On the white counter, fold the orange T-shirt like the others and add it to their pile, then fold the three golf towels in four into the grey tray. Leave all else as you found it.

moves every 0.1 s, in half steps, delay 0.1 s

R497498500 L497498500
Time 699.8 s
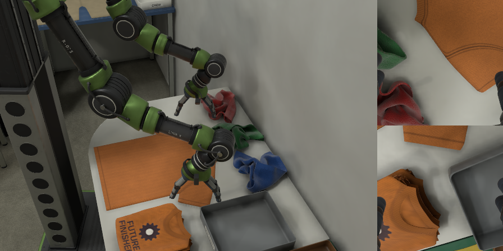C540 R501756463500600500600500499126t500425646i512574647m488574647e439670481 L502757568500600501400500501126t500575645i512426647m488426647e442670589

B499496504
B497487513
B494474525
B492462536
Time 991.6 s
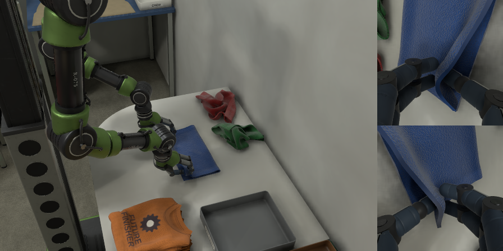C540 R494778510562574526576435506000t500492642i512508645m488508645e418679448 L476778558565574514434565462007t500512644i512488646m488488646e379679569

Rt500489504i500509502m500510502 Lt500504501i500496501m500496501
Rt500492502m500507501 Li500498500m500498500
Rt500497500i500503500m500503500 Lt500501500
Ri500501500
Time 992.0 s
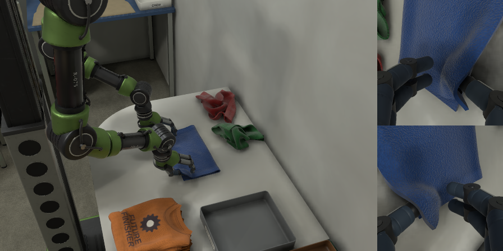C540 R494778510562574526576435506018t500482646i512517647m488517647e418679448 L476778558566574514434565462017t500518646i512484647m488484647e379679569

R498498499t500498500i500502500m500502500 Lt500502500i500497500m500497500
L498498499
Li500498500
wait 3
R494498498 L493498500
R486498495 L485498496
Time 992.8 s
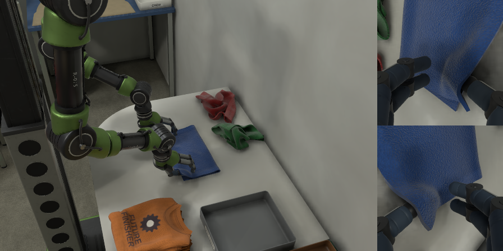C540 R493778510562574526576435506022t500480646i512519647m488519647e418679448 L476778558566574514434565462022t500520646i512481647m488481647e379679569

R476494492 L475494493
R466492489 L469492488
R461488488 L464488488
R461486488 L461486488
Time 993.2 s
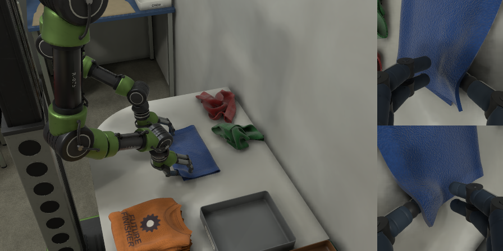C540 R490777509561574526576435506022t500480646i512519647m488519647e416678446 L473777557565574514434565462022t500520646i512481647m488481647e376678570

R464482488 L462482491
R466478489499500502500 L461478495499500502500
R467472487498500503500 L460470502499500504500
R469468488499500504500 L460468507
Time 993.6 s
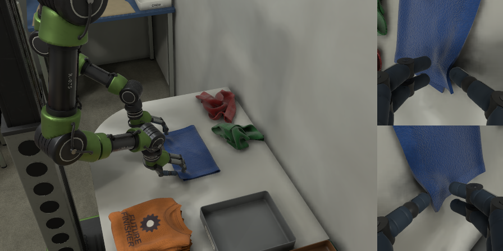C540 R484775507561574526576435507022t500480646i512519647m488519647e413677440 L467775556565574514434565462022t500520646i512481647m488481647e371676573

R475468490499500504500 L465468509499500504500
R479472494 L471474508
L482482507
hold
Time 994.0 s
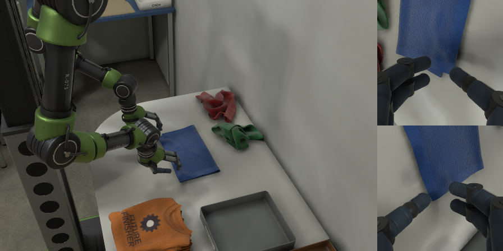C540 R480770506560576526577437507022t500480646i512519647m488519647e410675436 L461770557563576513433563461022t500520646i512481647m488481647e364674574

R498498499
hold
hold
hold
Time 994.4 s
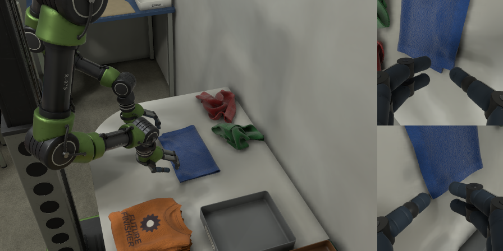C540 R479769505559576526577437507022t500480646i512519647m488519647e410675435 L460768558563576513432563461022t500520646i512481647m488481647e363673574

hold
R500500500 L500502500
hold
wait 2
R502500501500502503500i500501500m500501500 L503498502
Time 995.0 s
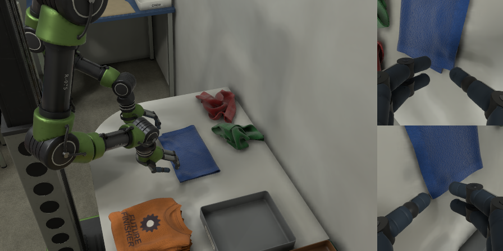C540 R479769505559576526577437507022t500480646i512519647m488519647e410675435 L460769558563576513432563461022t500520646i512481647m488481647e363673574

R504498505502504504500t500498500i500502500m500502500 L504496505
R507496510502510507500i500502500 L509494512
R509492515504516511500t500497500i500504500m500503500 L512492517
R514490521505522516500t500497500m500503500 L519490522
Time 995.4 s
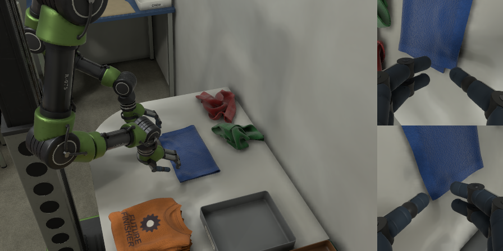C540 R480768506558578524579439504025t500478646i512520647m488521647e410675436 L461768559563576513432563461022t500520646i512481647m488481647e363673573

R516490525508526519500t500497500i500503500m500503500 L520486526
R518492529510530523500t500496500i500504500m500504500 L524484531497500500500
R518492532510532523500 L527482534
R518494532510532526500t500495500i500505500m500505500 L529482535
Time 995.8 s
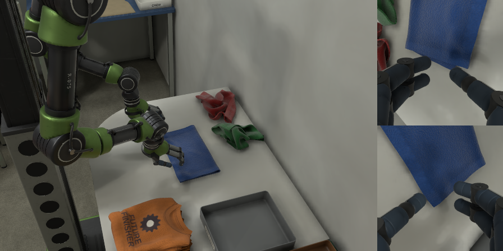C540 R482767510554582520584447491032t500475646i512524647m488524647e412677440 L464766562563576513432563461022t500520646i512481647m488481647e364674569

R517494533510534526500t500497500i500503500 L529482535
R517496533510534526500t500495500i500505500m500505500 L526482535
R519496535510534526500t500497500i500503500 L526482535500498500500
R519496535510534526500t500495500i500506500m500505500 L528482536
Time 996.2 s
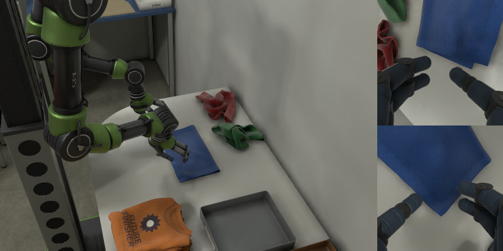C540 R485766516544589515587462469043t500469646i512529647m488529647e417678446 L469763569563577512432562460022t500520646i512481647m488481647e366675564

R517496533510534526500t500497500i500503500m500503500 L529482535
R517498533509534525500t500494500i500506500m500506500 L529482535
R517500533507536523500t500497500i500503500m500503500 L529482535498500499500
R516502535504536521500t500494500i500506500m500506500 L526482535
